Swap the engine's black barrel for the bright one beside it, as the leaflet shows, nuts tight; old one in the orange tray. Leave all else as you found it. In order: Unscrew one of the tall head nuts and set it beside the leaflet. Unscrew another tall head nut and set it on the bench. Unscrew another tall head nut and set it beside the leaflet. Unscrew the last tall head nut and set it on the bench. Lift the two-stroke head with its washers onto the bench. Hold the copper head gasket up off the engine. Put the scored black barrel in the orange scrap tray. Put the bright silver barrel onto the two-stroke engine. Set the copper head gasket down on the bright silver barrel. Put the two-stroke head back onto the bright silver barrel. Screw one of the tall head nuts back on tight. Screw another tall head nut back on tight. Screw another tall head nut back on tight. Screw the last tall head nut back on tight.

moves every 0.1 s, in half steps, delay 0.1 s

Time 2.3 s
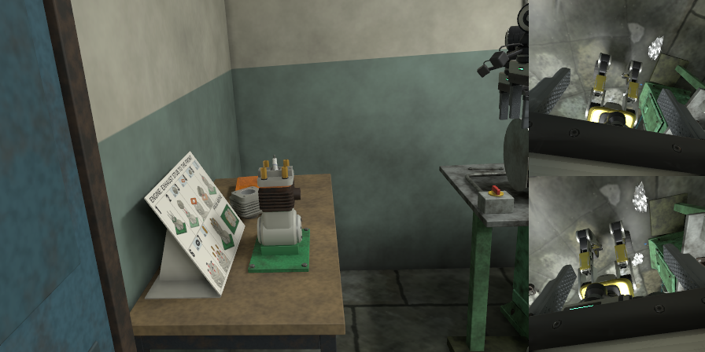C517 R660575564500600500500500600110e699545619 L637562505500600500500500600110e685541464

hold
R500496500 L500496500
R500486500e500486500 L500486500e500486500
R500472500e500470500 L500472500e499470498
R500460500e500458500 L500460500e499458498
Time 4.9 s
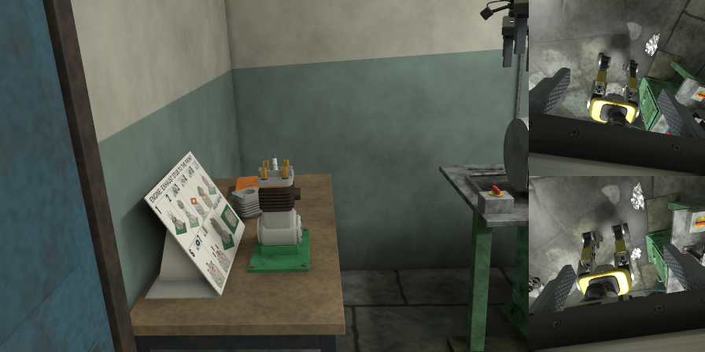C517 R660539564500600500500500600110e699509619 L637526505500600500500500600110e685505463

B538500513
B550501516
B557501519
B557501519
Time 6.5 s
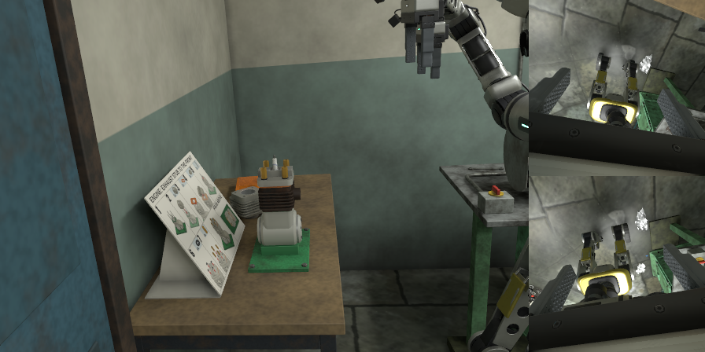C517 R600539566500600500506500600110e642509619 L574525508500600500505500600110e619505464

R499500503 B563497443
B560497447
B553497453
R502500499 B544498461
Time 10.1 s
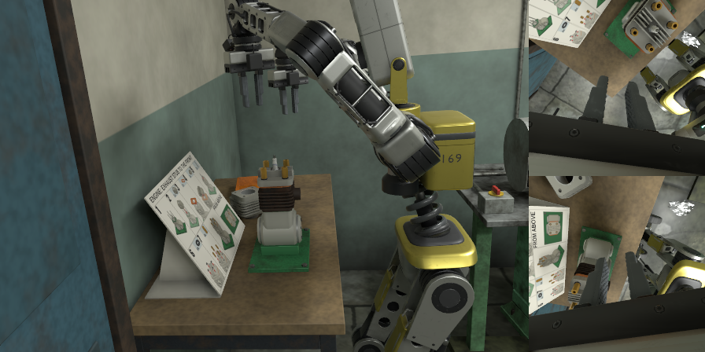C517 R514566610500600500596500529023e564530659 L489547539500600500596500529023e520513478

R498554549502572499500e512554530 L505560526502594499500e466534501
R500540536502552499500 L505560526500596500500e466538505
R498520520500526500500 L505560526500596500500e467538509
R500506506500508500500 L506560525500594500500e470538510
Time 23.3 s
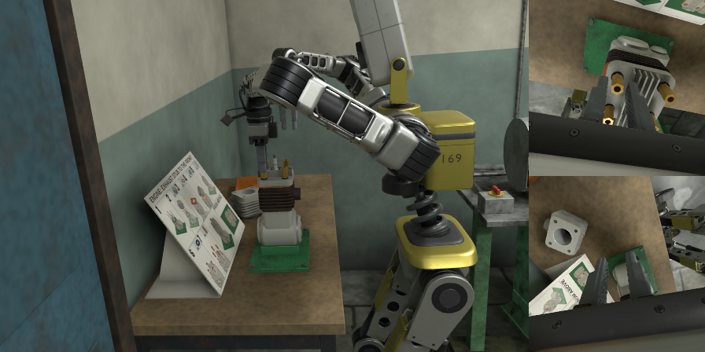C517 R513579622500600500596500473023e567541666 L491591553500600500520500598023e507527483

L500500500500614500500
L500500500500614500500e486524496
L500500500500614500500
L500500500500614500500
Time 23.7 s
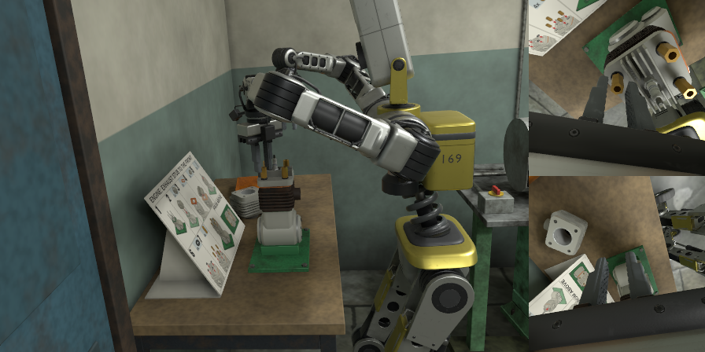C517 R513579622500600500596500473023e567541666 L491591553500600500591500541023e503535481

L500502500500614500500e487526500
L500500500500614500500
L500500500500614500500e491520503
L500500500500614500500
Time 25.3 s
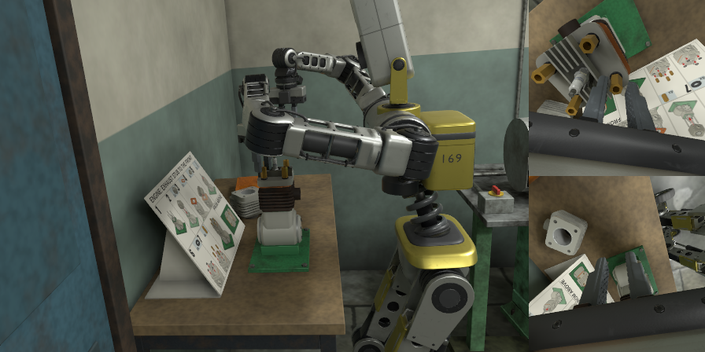C517 R513579622500600500596500473023e567541666 L491591553500600500423500436023e497550482

L500500500500500500483
hold
hold
L500500500
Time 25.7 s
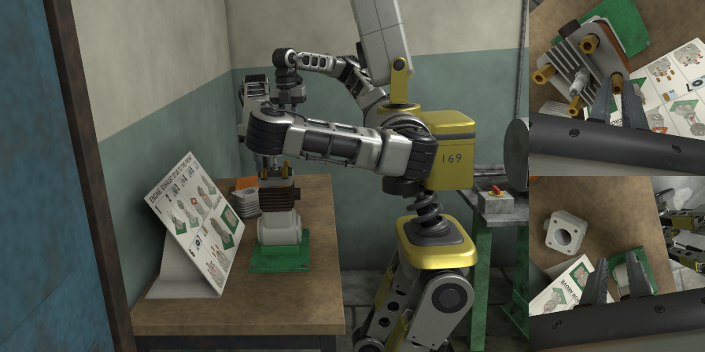C517 R513579622500600500596500473023e568541666 L491591553500600500423500436013e497550482

L500500500500492500500
L500500500500460500500
L500500500500422500500e504486494
L499500498500398500500
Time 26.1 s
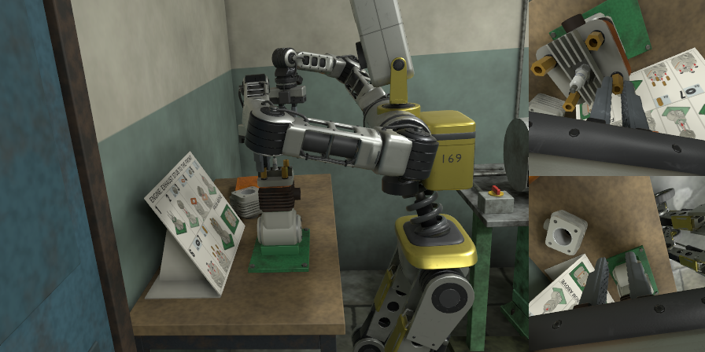C517 R513579622500600500596500473023e567541666 L491591553500600500437500422013e497550482

L500500500500390500500
L500500500500386500500e506482498
L500500500500386500500
L500500500498386501500e508476499
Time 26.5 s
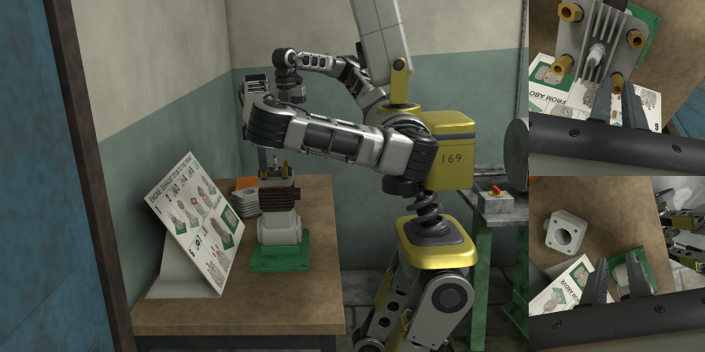C517 R513579622500600500596500473023e567541666 L491591553500600500513500401013e498546482

L500500500498386501500
L500500500500384500500e509476497
L500500500500384500500
L500500500500386500500
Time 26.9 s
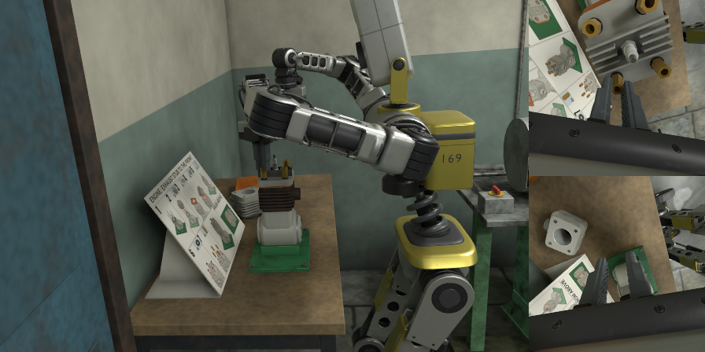C517 R513579622500600500596500473023e567541666 L491591553500600500583500444013e500542481

L500500500500386500500e511474501
L500500500498386501500
L500500500498386501500
L500500500500386500500e514472504
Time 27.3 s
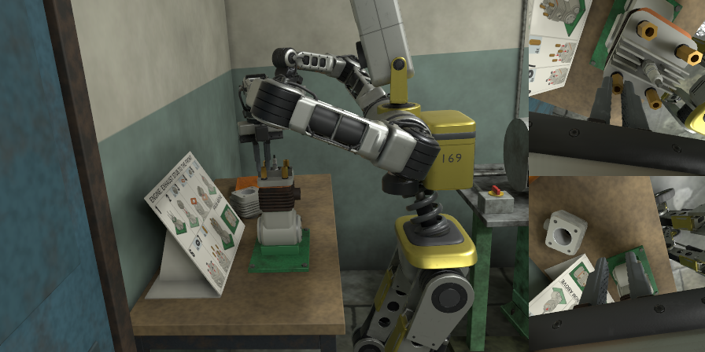C517 R513579622500600500596500473023e567541666 L491591553500600500597500523013e502537481

L500500500500386500500
L500500500500386500500
L500500500500386500500e517470507
L500500500500386500500
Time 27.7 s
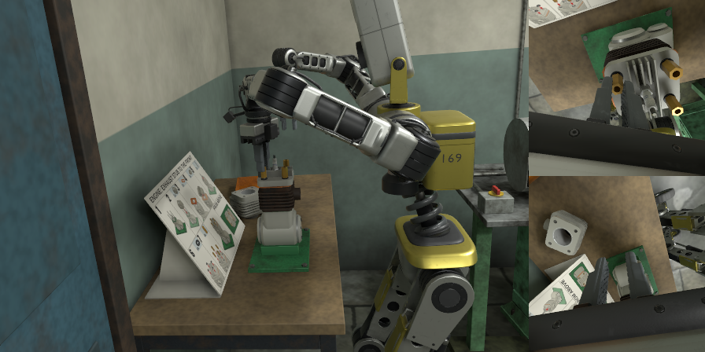C517 R513579622500600500596500473023e567541666 L491591553500600500548500588013e505531482

L500500500498384501500
L500500500498386501500e522470509
L500500500500386500500
L500500500500386500500e525468513
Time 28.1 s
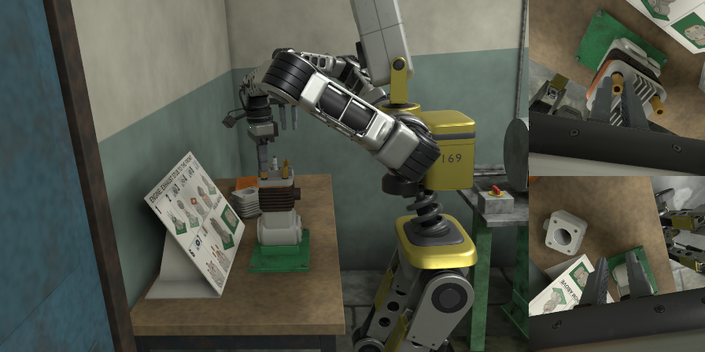C517 R513579622500600500596500473023e567541666 L491591553500600500467500594013e509525484

L500500500500388500500
L500500500498402501500
L500500500498424501510e520478514
L500500500500456500500
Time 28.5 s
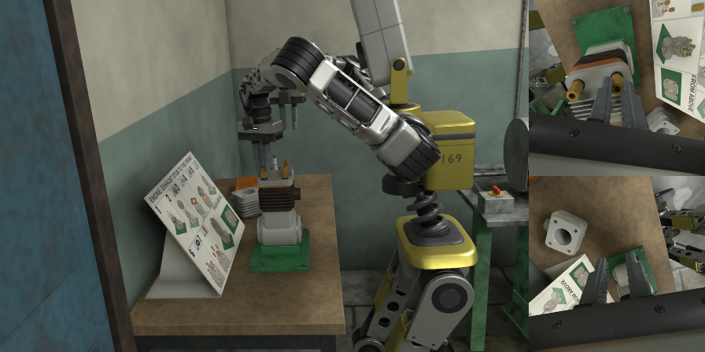C517 R513579622500600500596500473023e567541666 L491591553500600500409500541019e515518487

hold
hold
hold
hold
L500500500500542500500
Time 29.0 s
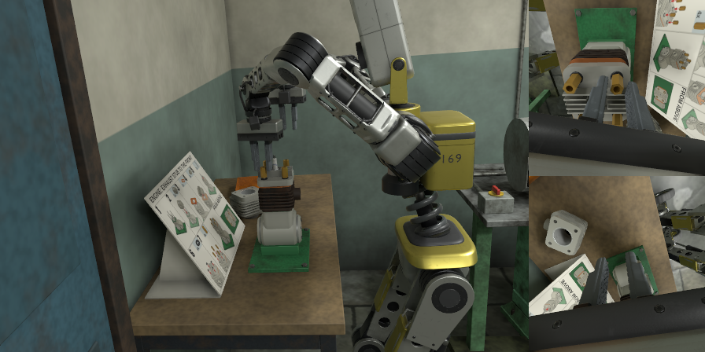C517 R513579622500600500596500473023e567541666 L491591553500600500406500534023e515517487

L500500500500582500500e481520487
L499500498500604500500
L500500500500610500500
L500500500500614500500e477530489
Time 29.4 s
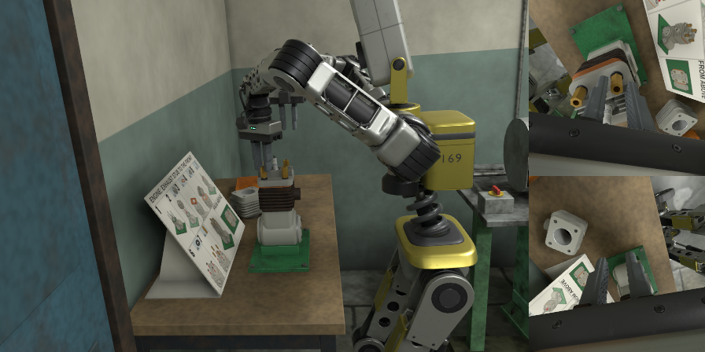C517 R513579622500600500596500473023e567541666 L491591553500600500433500574023e512521485

L500500500500614500500
L500500500500614500500e480528492
L500500500500614500500
L500500500500614500500e484528495
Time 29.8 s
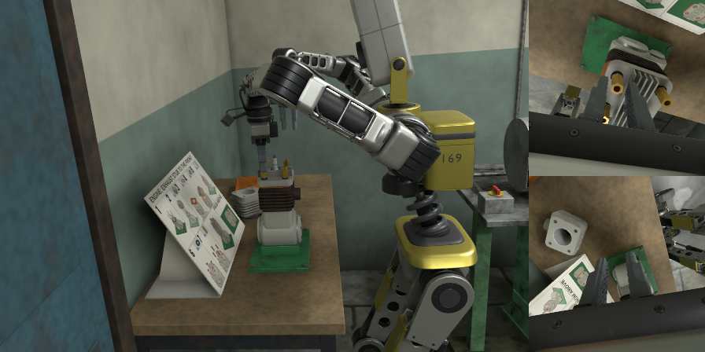C517 R513579622500600500596500473023e568541666 L491591553500600500510500600023e507528483

L500500500499614498500
L500500500500614500500e487526498
L500500500500614500500
L500500500500614500500e487524498
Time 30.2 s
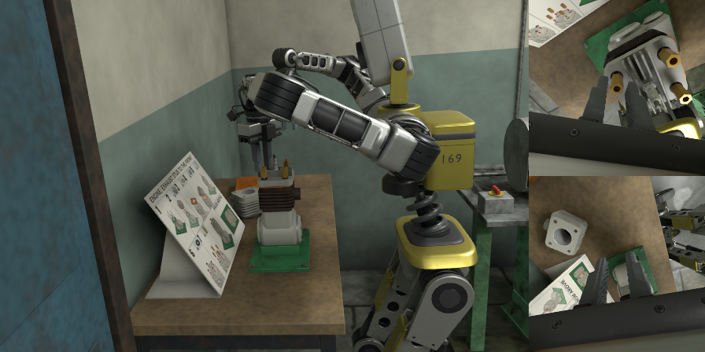C517 R513579622500600500596500473023e568541666 L491590553500600500580500560023e504534482

L500500500500614500500
L500502500500614500500e489522499
L500502500500616500500
L500500500500616500500
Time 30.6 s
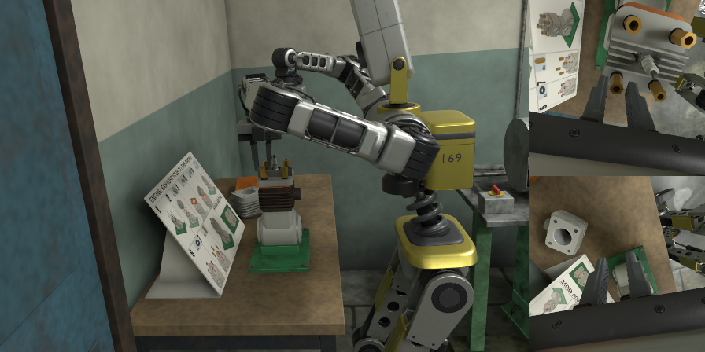C517 R513579622500600500596500473023e567541666 L491591553500600500598500480023e501539481

L500500500500614500500e492522501
L500500500500614500500
L500500500500614500500e494516502
L500500500500614500500
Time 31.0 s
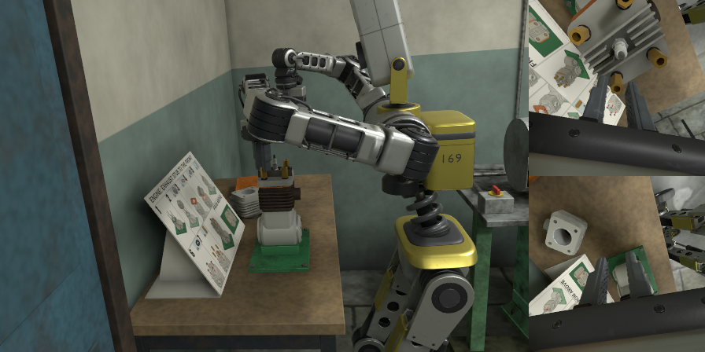C517 R513579622500600500596500473023e567541666 L491590553500600500550500414023e499544481

L500500500500614500500
L500502500500614500500e494518502
L500500500500612500500
L500500500500598500500
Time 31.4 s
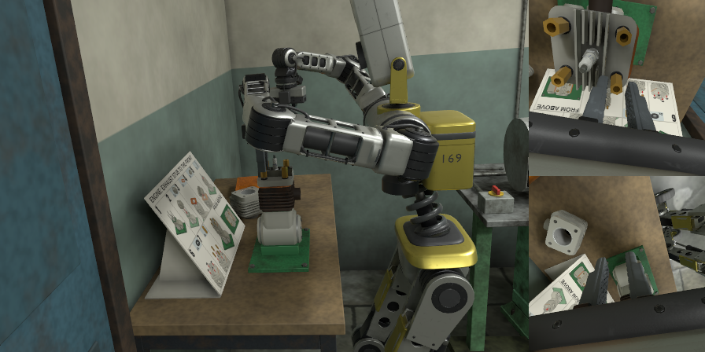C517 R513579622500600500596500473023e567541666 L491591553500600499470500405023e498548482

L500500500500576500500e498508501
L500500500500544500500
hold
hold
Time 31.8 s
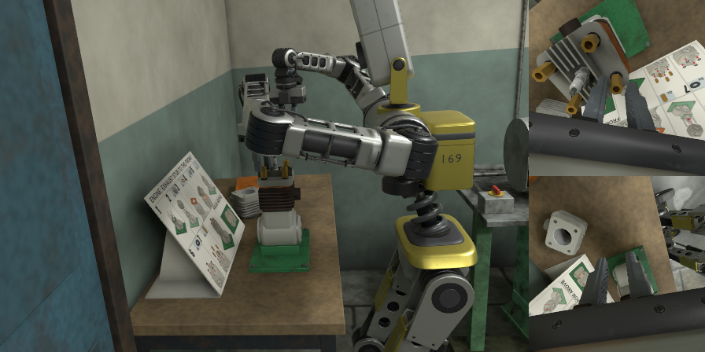C517 R513579622500600500596500473023e567541666 L491591553500600499424499435023e497550482

L500500500502500499483
hold
hold
hold
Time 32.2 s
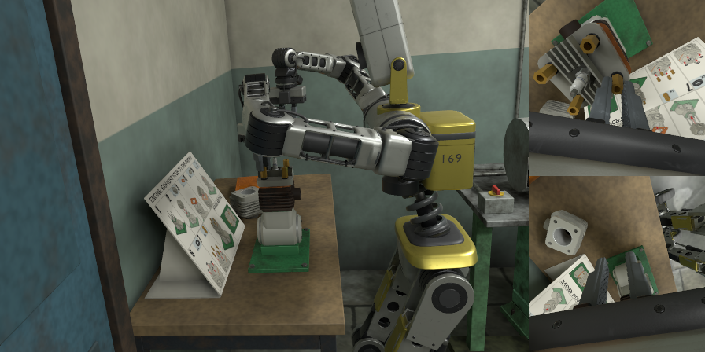C517 R513579622500600500596500473023e567541666 L491590553500600500423500436014e497550482

L500500500498492501500
L500500500498460501500
L500500500500424500500
L500500500500400500500e505484496
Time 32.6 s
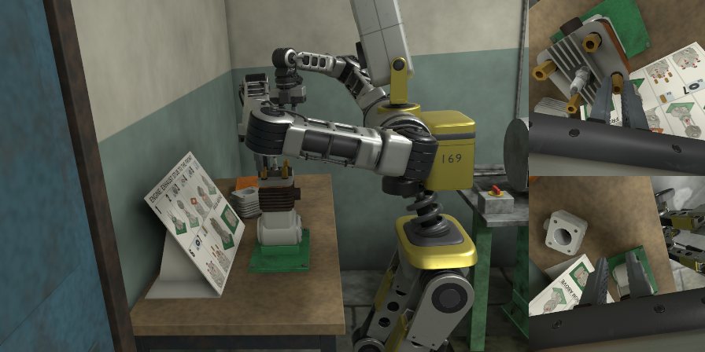C517 R513579622500600500596500473023e567541666 L491590553500600500431500427013e497550482

L500500500500392500500
L500500500500390500500
L500500500500390500500e508476497
L499500498500388500500
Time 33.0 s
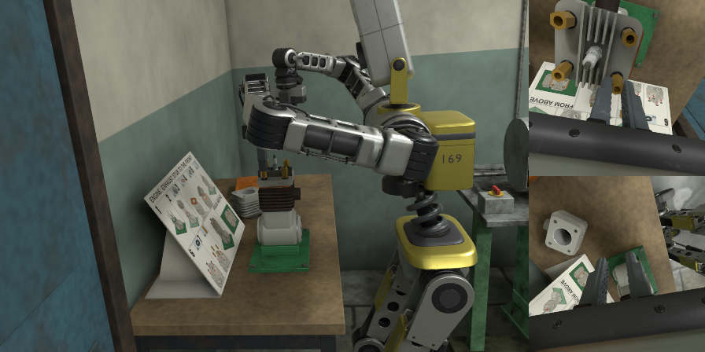C517 R513579622500600500596500473023e567541666 L491590553500600500500500400013e498547482

L499500498500388500500
L499500498498388501500e508480499
L499500498498388501500
L499500498500388500500e509476501
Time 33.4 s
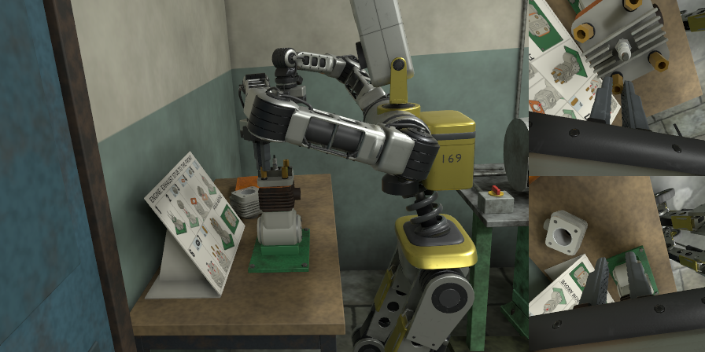C517 R513579622500600500596500473023e567541666 L491590553500600500573500432013e500542481

L499500498500390500500
L499500498500390500500
L499500498500388500500e511476502
L499500498498388501500
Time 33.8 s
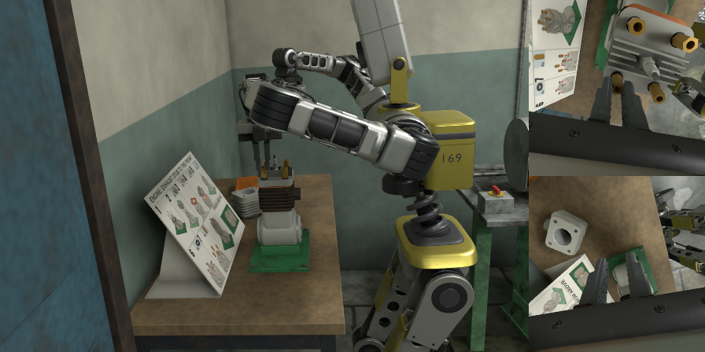C517 R513579622500600500596500473023e567541666 L491590553500600500600500506013e502538481

L499500498497388499500e515470506
L499500498499390498500
L500500500500390500500
L500500500498388501500e519470506
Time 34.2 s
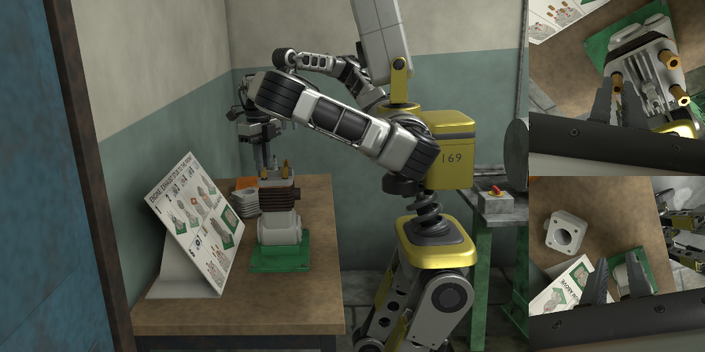C517 R513579622500600500596500473023e567541666 L491590553500600500556500583013e505531482

L500500500498388501500
L502500499498390501500
L502500499500392500500e520470508
L500500500500404500500
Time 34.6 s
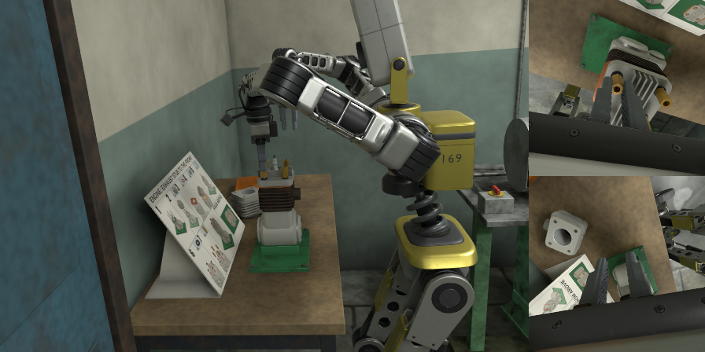C517 R513579622500600500596500473023e567541666 L491590553500600500488500599013e508527483

L500500500500424500500
L500496500500458500500
L500492500500484500500
hold
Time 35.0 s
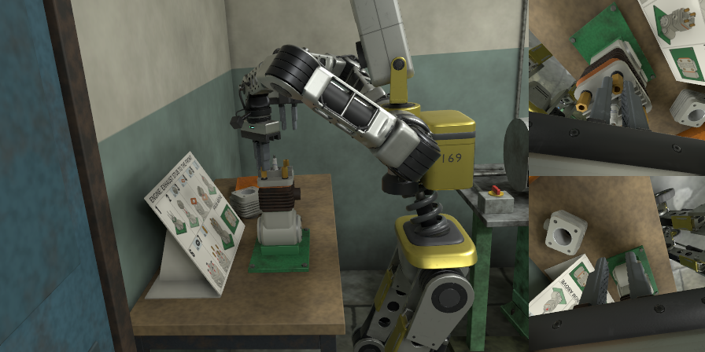C517 R513579622500600500596500473023e567541666 L491590553500600500438500579013e511522485

hold
hold
R498498482500520500500 L500476500500504500500
R496498463500544500500 L499452498500506500500e514484497
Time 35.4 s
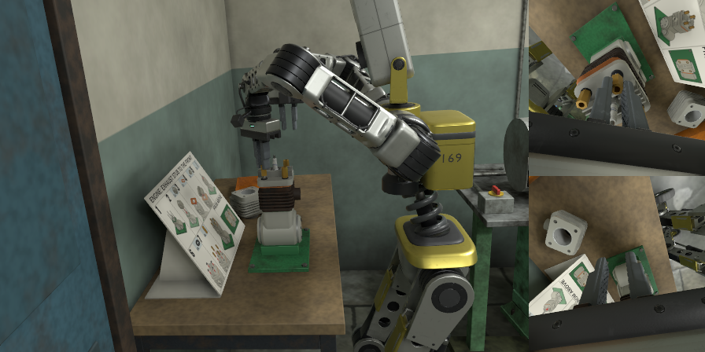C517 R513579622500600500596500473023e567541666 L491589553500600500437500578013e511522485

R493498443500564500500 L493434485500516500500e517482488
R492496433500578500500e467462471 L488436470500526500500
R491496425500586500500e461460467 L476480449500528500500
R493496422500590500500e465452459 L469536434500526500500
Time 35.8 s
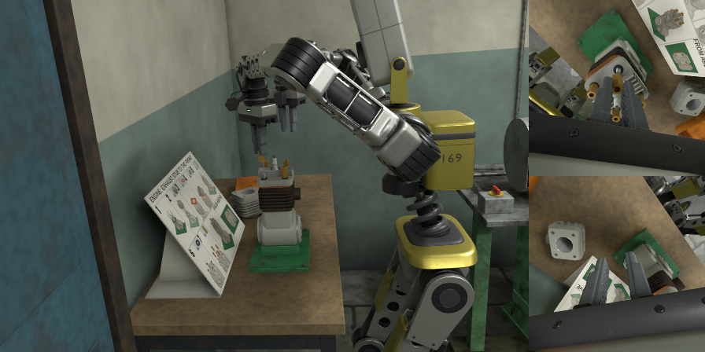C517 R512579611500600500576500435023e562534661 L490577550500600500446500584013e514519482

R491496425500590500500e469446451 L468572431500524500500
R491496425500590500500e463458453 L470580436500524500500
R493498429500588500500 L474584443498524501500
R492498433498588501500 L476588449498524501500
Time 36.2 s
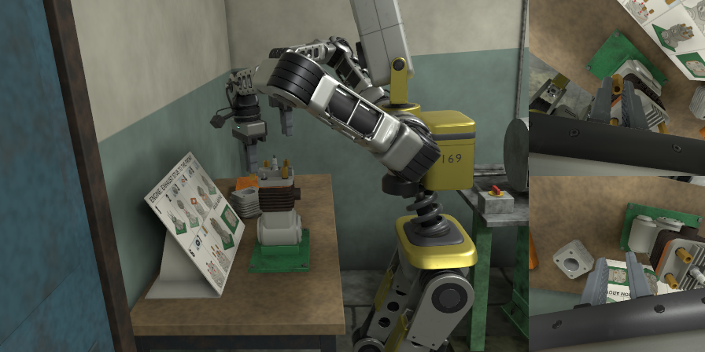C517 R510578595500600500521500402023e555524651 L484589536500600500463500593013e511526470

R493496437499590503500 L480592454500522500500
R495496441501588502500e479470450 L481594458500522500500e486544471
R492498439500580500500e476474449 L483596461500524500500e487544479
R492502437499572498500 L485596467500524500500e485546482
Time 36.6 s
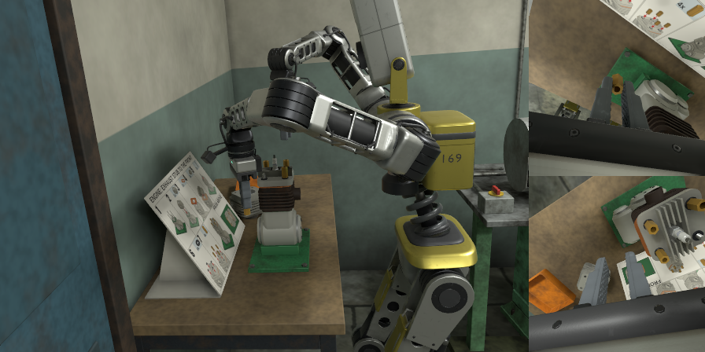C517 R508577581500600500458500409023e549516640 L479608526500600500479500598013e507536462

R493512443500568500500 L486598471500524500500e484550484
R495526453500566500500e483484457 L489600472500524500500e484550491
R498532475498556501500e481502481 L489598474500524500500e485550494
R499530492498544501500e488504496 L489590479501522502500e489546498
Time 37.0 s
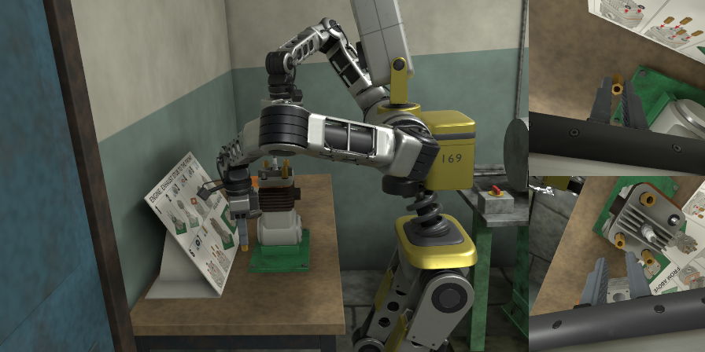C517 R507580569500600501419501441023e545511628 L476629519501600500497500600013e504546459

R500516500500524500500 L490572484501516502500
R500506500500508500500 L496550487500512500500
L497526492500506500500e498522494
Le500514494
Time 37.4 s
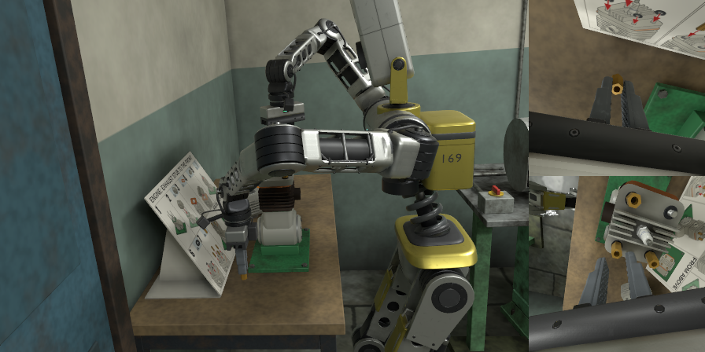C517 R507584568500600500409500459023e544511627 L474645515500600500510500599013e501555459

L500500500
hold
R502502499
R502516499 L500506500
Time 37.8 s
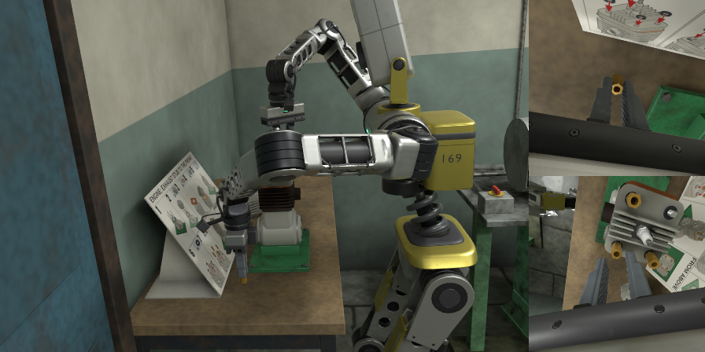C517 R507584568500600500409500459023e544511628 L474646515500600500511500599013e501557458

R500530500 L500512500
R500536500500502500500 L500518500
R500532500 L500516500
R500520500
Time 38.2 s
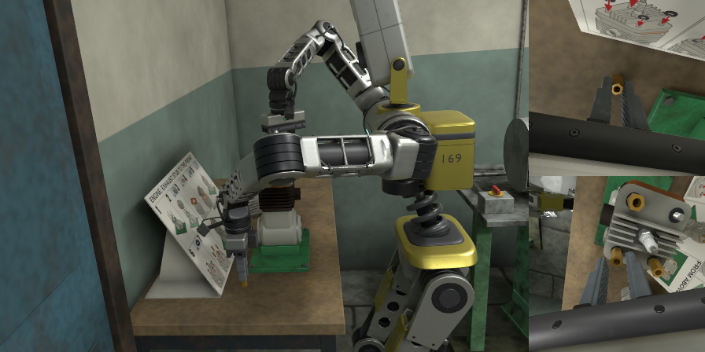C517 R507590568500600500408500460023e542512627 L474649515500600500511500599013e501558459

R500506500500500500484 L500504500500500500512
hold
hold
hold
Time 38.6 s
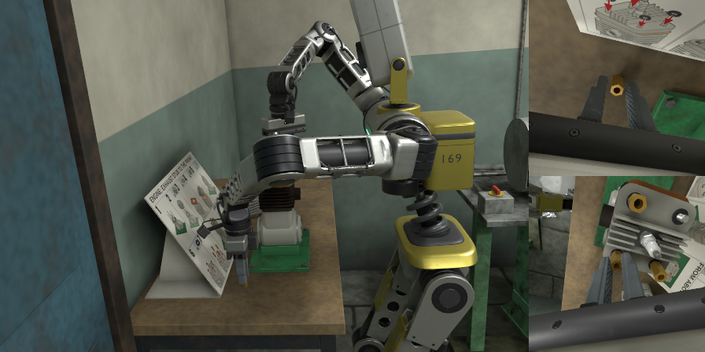C517 R507592568500600500408500460013e541513627 L474650515500600500511500599025e501559459

R500500500500494500500 L500496500500502500500
R500500500500462500500 L500476500500506500500
R500498500500426500500 L504452499500514500500
R500498500500402500500 L512428492500534500500
